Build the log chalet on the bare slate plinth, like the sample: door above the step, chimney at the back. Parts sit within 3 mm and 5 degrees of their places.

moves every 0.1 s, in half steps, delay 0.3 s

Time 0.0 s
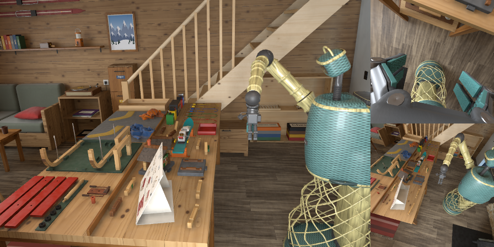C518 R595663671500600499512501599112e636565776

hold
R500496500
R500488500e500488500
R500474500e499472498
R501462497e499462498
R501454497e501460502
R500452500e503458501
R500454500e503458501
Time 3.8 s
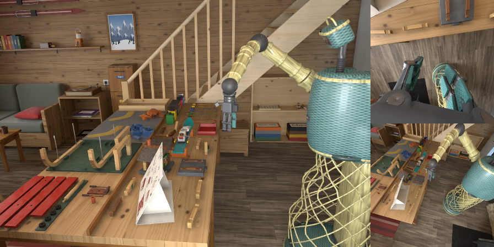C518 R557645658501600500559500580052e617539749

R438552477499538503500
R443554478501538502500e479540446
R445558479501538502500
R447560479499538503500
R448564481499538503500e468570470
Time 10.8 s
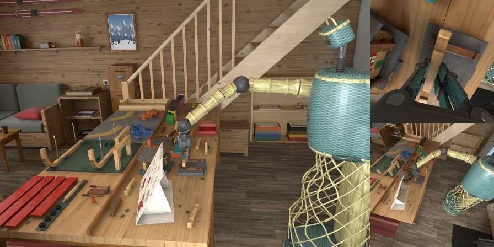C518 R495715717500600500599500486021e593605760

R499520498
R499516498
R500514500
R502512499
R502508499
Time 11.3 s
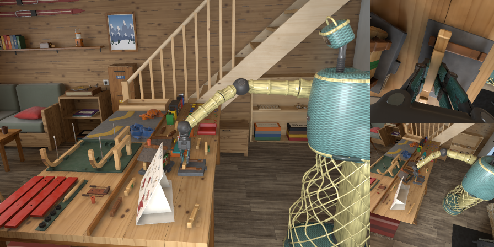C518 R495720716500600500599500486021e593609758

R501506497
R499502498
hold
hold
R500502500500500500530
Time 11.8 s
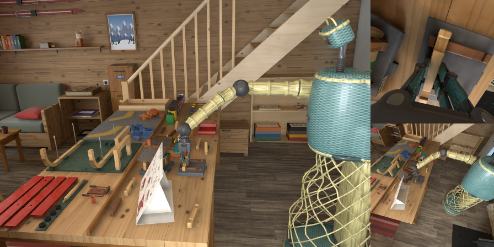C518 R495722716500600500599500486021e593611758

hold
hold
hold
hold
hold
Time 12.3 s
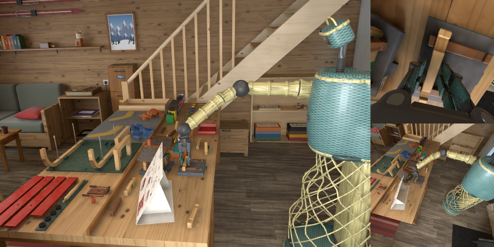C518 R495723716500600500599500486052e593611758

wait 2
R502482499
R502460499
R500434500e507450508
R500414500e506438506
R500398500
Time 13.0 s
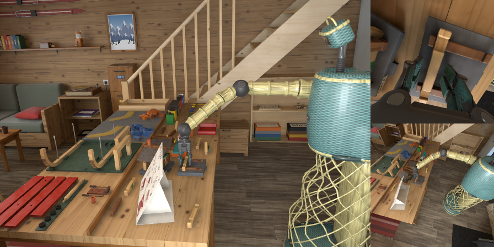C518 R495720716500600500599500486052e593608759

R500392500
R500392500
R500390500
R499392498e518438503
R500392500e516440499
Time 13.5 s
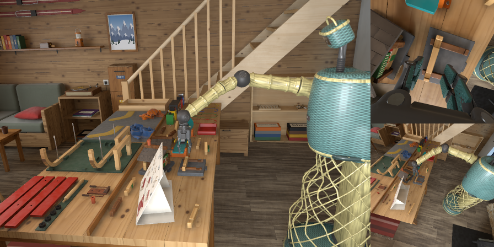C518 R495695716500600500599501486052e596590762

R500394500
R500398500
R500414500
R500428500
R502452499
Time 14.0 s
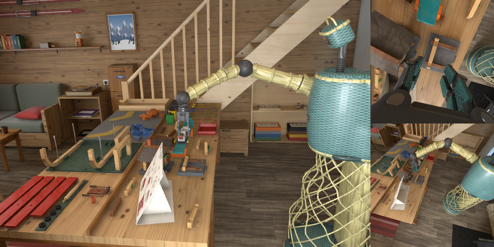C518 R495665716500600500599500486051e600575763

R500470500
R500488500
hold
R499500498
hold
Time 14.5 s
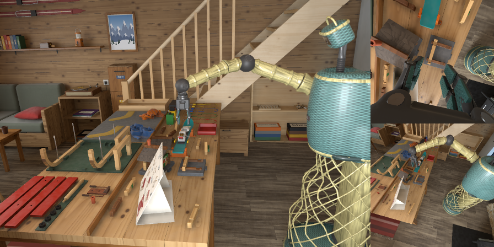C518 R495650716500600500599500486051e602570763

hold
B503500503
B508500509
B513500516
B518500522
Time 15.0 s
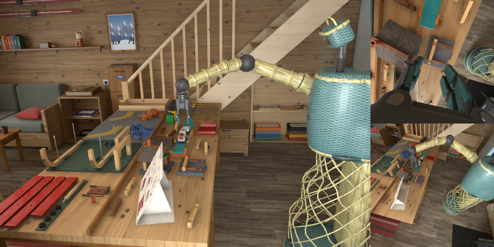C518 R495650716500600500599500486051e602570763

R499500496 B523501529
B528501535
B533501539
R497502499 B538502545
B542502551
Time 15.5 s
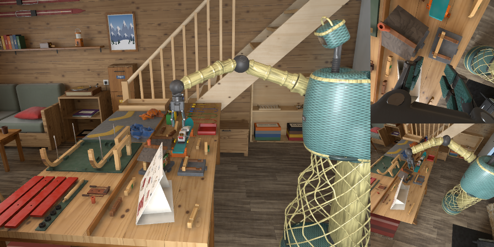C518 R485650700500600500600500493052e589570754

R500502494 B545502554
B549503559
B552503563
R499500496 B555503565
B557504568
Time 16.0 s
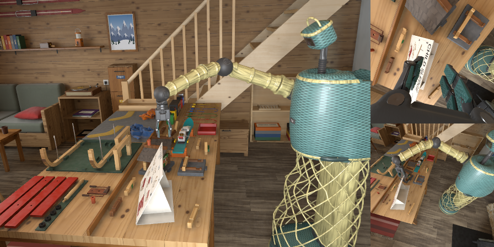C518 R463650649500600500599500513051e549570719

B560504572
B561504572
R501500497 B561504573
B562505575
B562505575
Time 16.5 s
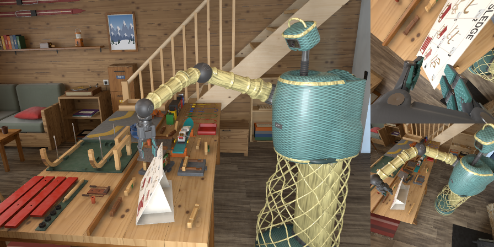C518 R450650579500600500592500539052e515570668

B561505572
B560504570
B559504569
B556504568
B554504565
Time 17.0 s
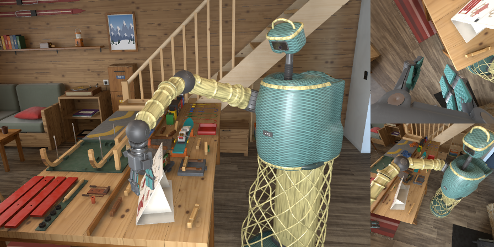C518 R458650500500600500577500564052e494570606

B552504562
B548504557
B544503551
R499496504 B540503546
B536502542
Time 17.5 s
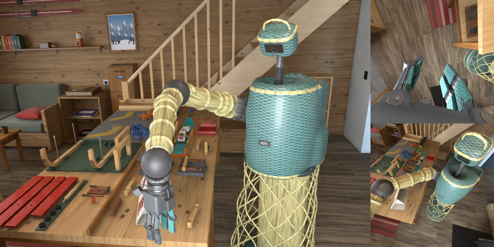C518 R481650441500600500560500580052e491570559

B532502535
B528502530
R501500502 B522501523
R499496504 B517501517
R495496506 B511501512
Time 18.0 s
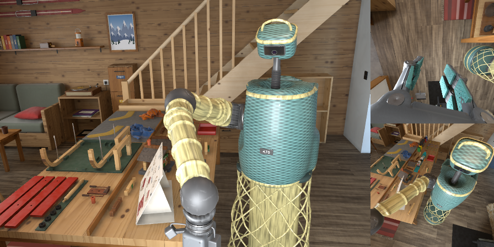C518 R508650400500600500544500590052e496570517

B506501507
B502501502
B500501496
B499501490
B499501483
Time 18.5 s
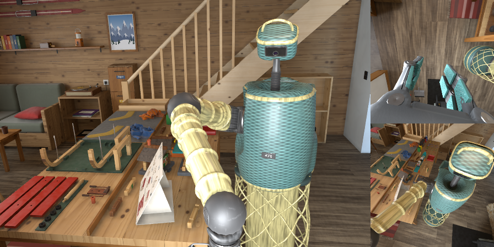C518 R518650386500600500538500592052e499570503

B500501476
R499498503 B500501468
B500501460
R497498503 B500501455
B500501449
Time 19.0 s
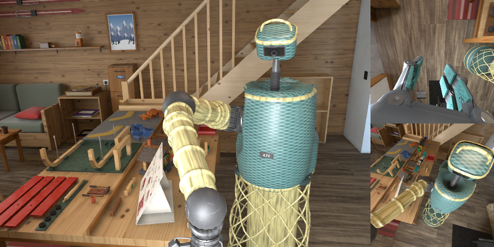C518 R503650393500600500544500590051e491570512

R498500501 B500501443
B501501439
B501501434
B501501429
B501501427
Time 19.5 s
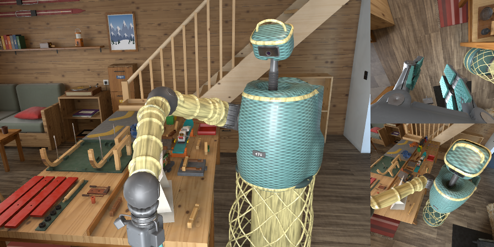C518 R463650418500600500561500579052e473570538

R501498502 B501501424
B501501420
B501501419
B501501419
R503498501500502500500 B501501417
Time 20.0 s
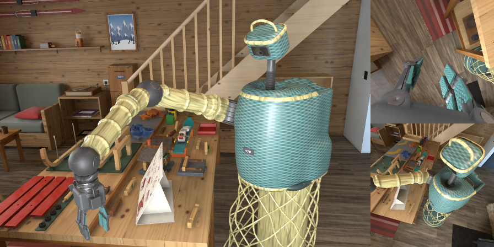C518 R420650461500600500579500562052e461570571

B501501417
B501501418
B501501419
R501500497 B501502422
B502502424
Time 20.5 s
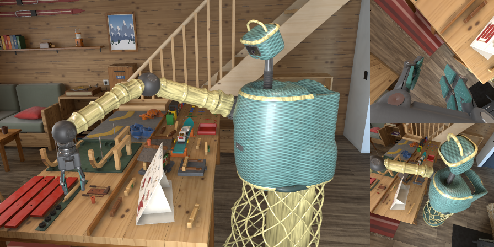C518 R383650528500600500594500533052e456570619

B502502426
B502502429
B501502433
R501498497 B501502438
B502502443
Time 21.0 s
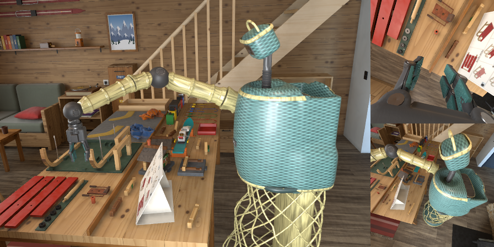C518 R369650598500600500600500504052e466570664

B502502449
R499500496 B501502454
B501502459
R501498497 B501502466
R499500496 B501502473
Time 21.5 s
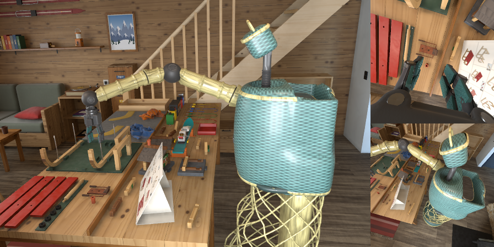C518 R373650658500600500598500479051e485570700

B501502480
R499500496 B501502487
R501498496500498500500 B500502494
hold
hold
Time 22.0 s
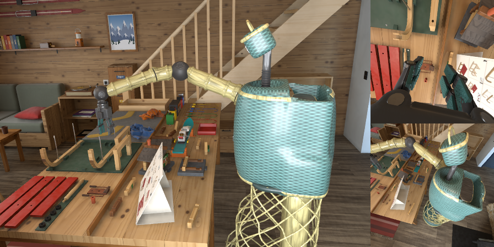C518 R380650683500600500595500468051e494570711

hold
hold
R501500502
hold
hold
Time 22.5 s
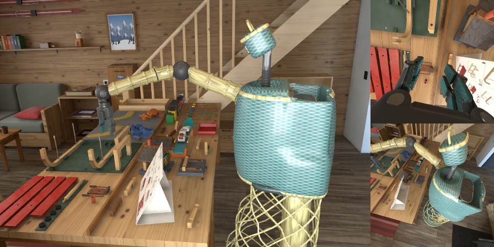C518 R380650684500600500595500469051e495570711

R510508491 B500500500
R522516483
R537528472498498501500
R547540462496496501487
R553552456494494502500
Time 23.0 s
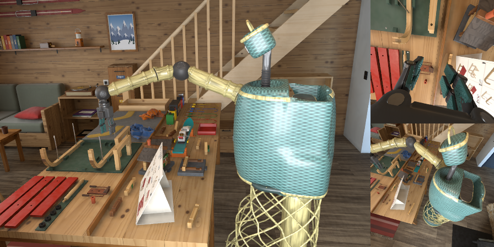C518 R382651683500600500595500468052e495569712

R557560453492492502500
R557568453490492501500e510502526
R553572456490490501500
R548576460490490501500
R544580465490492501500
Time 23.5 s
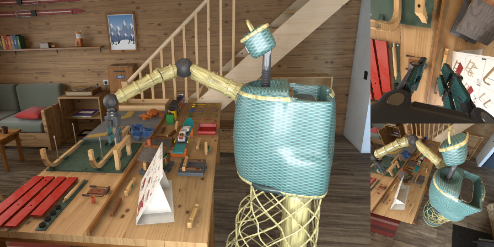C518 R395665671498600495596500473038e499567720

R537584470490492501500
R533590471490492501500e492542513
R526592477492492500500
R522590483494492502500
R515582489494494502500
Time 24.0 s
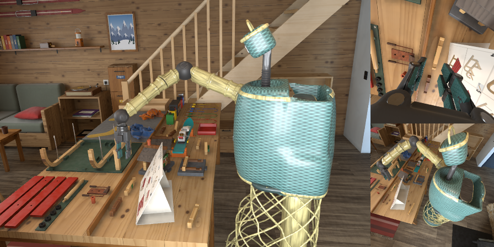C518 R407687661497599486598500482039e498576725

R508572493
R503556497
R501540497e492522494
R499520498e496508495
R500510500e497506497
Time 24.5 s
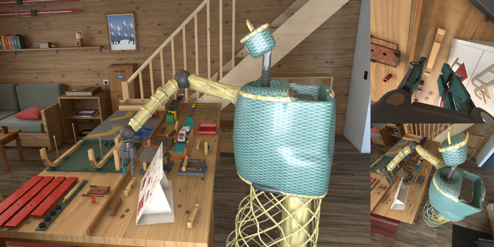C518 R412708658497598481599500486039e495587726

R501504502e500502500
R500502500
hold
hold
hold
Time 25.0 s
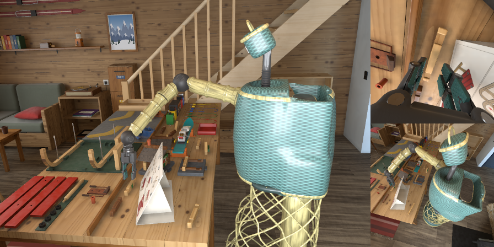C518 R412714658497598481599500486039e494591725

R501510502
R499524503
R499538503
R496544501
R498542501
